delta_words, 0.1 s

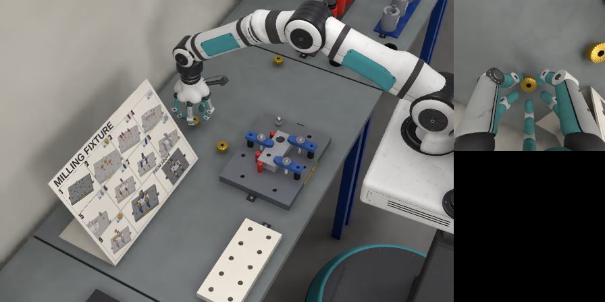R -136 1449 1393, 0 100 0, -68 0 -74, 44, tips 0 -32 146, 28 -9 146, 17 24 146, -17 23 146, -27 -9 146. Base. Camera 1497, -2 76 65, 100 2 0

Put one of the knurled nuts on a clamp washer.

R right 0 tipaway 0 open 1t500501501i501500501m501501501r499502501l498500501
